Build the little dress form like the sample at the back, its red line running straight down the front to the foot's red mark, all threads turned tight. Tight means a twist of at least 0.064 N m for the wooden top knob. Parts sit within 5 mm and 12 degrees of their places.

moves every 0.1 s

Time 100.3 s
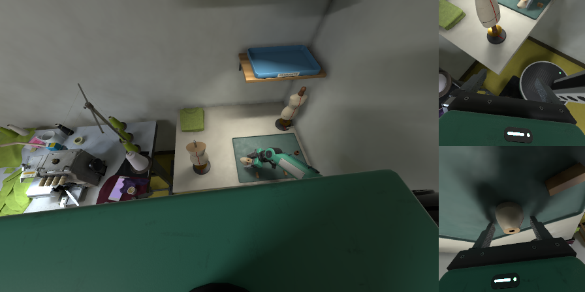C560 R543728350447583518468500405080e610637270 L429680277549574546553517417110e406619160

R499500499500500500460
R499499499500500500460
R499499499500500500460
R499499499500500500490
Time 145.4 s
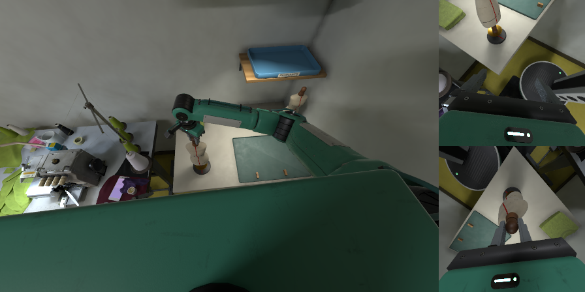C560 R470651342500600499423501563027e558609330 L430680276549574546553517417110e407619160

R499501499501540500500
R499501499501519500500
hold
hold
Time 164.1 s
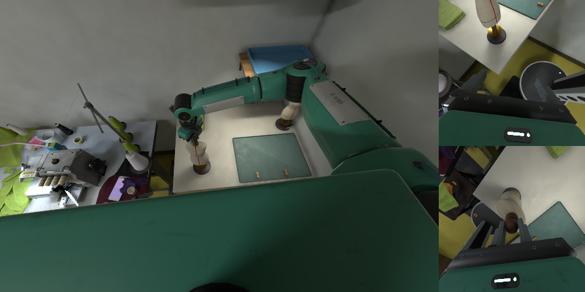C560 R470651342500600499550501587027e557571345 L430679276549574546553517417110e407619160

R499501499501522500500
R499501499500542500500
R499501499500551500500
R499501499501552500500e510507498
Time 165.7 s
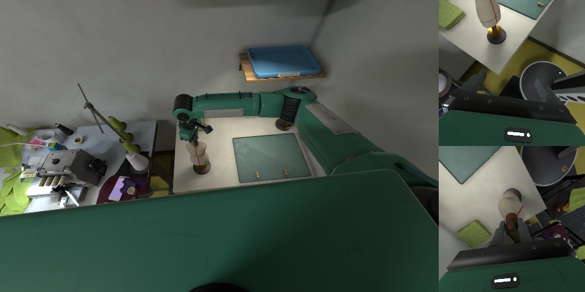C560 R470651342500600500457500410027e560590340 L430680276549574546553517417110e407619160

R499501499501553500500
R499501499501552500500
R499501499501552500500
R499501499501552500500e509514493
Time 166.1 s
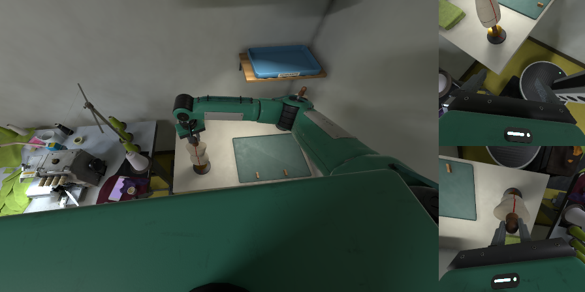C560 R470651342500600500405500468027e560596337 L430679276549574546553517417110e407619160

R499501499501552500500
R499501499501553500500
R499501498500553500500
R499501498500552501500e507517490
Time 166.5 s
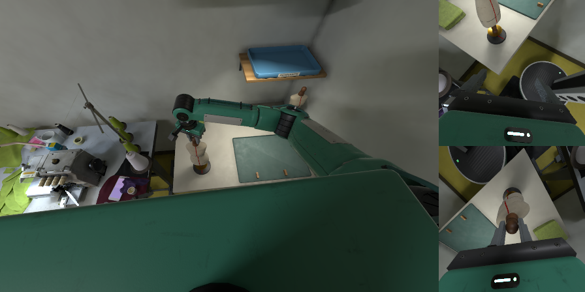C560 R470651342500600499407500537028e559604333 L430680276549574546553517417110e407619160

R499501499501552500500
R499501499501549500500
R498501499501531500500
hold
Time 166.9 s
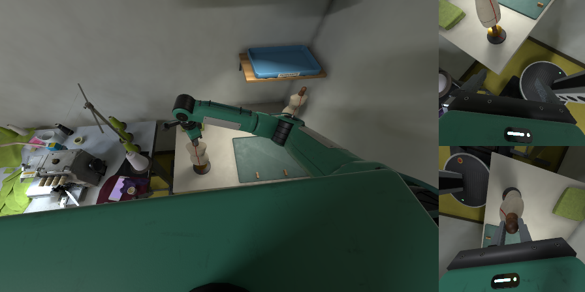C560 R470651342500600500450500587027e558611329 L430680276549574546553517417110e407619160

R499501499500502500500
hold
R500501499500500500540
R499501499500500500540
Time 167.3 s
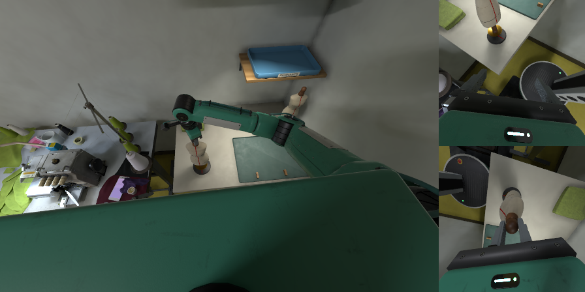C560 R470651342500600500450500587036e558611329 L430680276549574546553517417110e407619160

R499501499500501500540
R499501499500501500528
hold
hold
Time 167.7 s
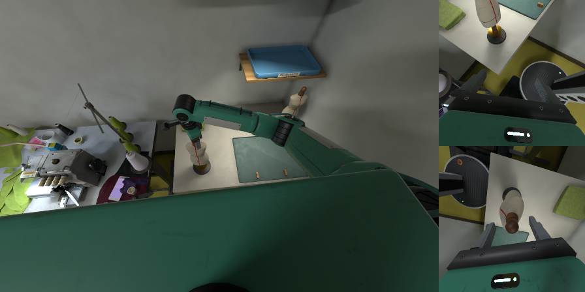C560 R470651342500600500451500587075e558611329 L430680276549574546553517417110e407619160

R499499499
R499494498
R499487498e508492505
R499477499
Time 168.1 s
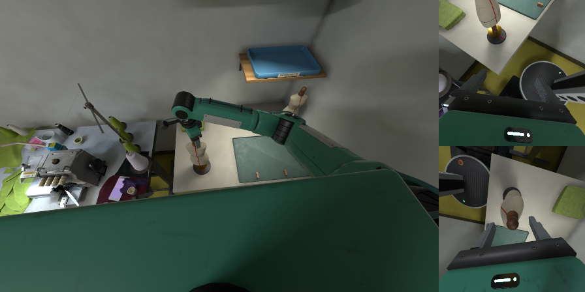C560 R470647342500600500451500587075e558609330 L430680276549574546553517417110e407619160

R502470499501499500500e511481512
R512472496503494500500e525475514
R523477494506490501500e538479510
R530486493507488502500
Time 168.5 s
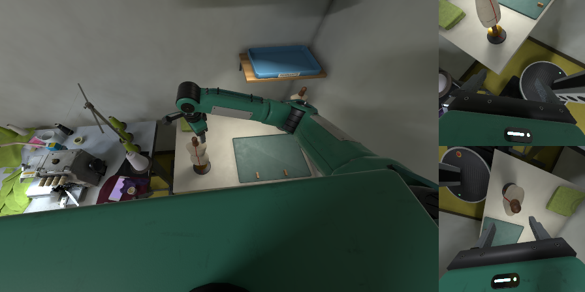C560 R476636341498600505444495583075e565600335 L430680276549574546553517417110e408619160

R532495493508487502500
R532498493508486502500
R530498493508486502500
R530498493508486502500
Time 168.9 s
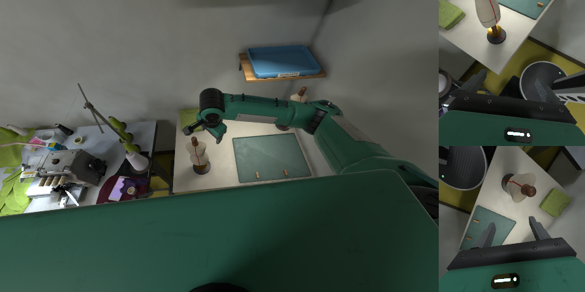C560 R492633338491598518427481565075e582598333 L430679276549574546553517417110e407619160

R530498493508486502500
R526498494507489501500e548489486
R522498494506491501500
R517499496504494501500
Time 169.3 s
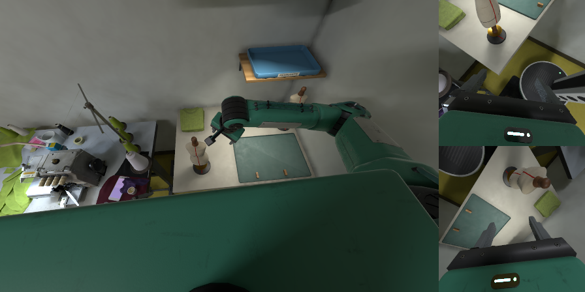C560 R504632336485595526418473550075e598595329 L429680276549574546553517417110e407619160

R512500496501497500500
R505500498
hold
hold
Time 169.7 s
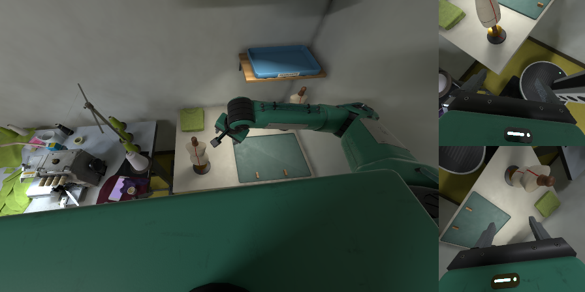C560 R506632335484595526417473549075e603594327 L429680277549574546553517417110e407619160

hold
hold
hold
hold
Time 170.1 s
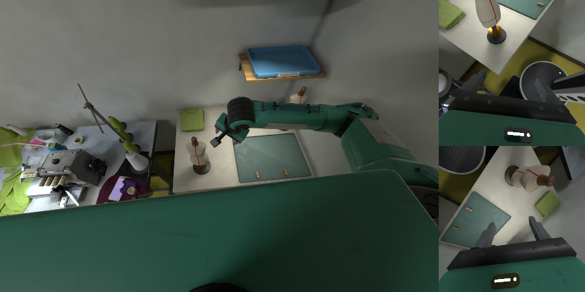C560 R506632335484595526417473549075e603594327 L430680276549574546553517417110e407619160

hold
hold
hold
hold
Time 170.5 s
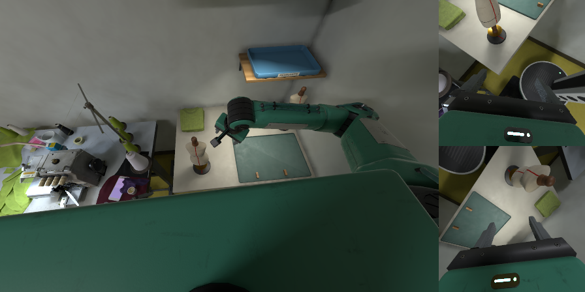C560 R506632335484595526417473549075e603594327 L430680276549574546553517417110e407619160

done
